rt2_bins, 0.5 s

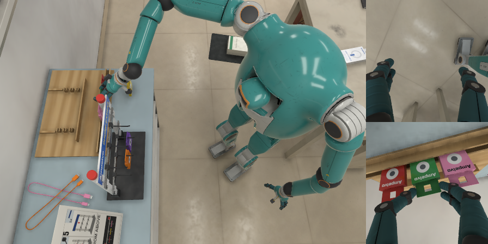R 610 -432 888, 62 -35 -70, 60 79 13, 45, tips 0 -29 146, 12 31 147, -12 36 147. L 30 364 351, 0 0 -100, 2 -100 0, 126, tips 0 75 145, 12 -74 147, -12 -74 147. Base. Camera 629 243 1916, -23 -33 -92, -85 53 3

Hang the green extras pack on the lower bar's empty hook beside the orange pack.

0 106 149 172 128 128 128 194 128 128 128 128 128 128 128 128 128 128 128 128 128 128 128 0 128 128 128 128 128 128 128 128 128 128 128 128
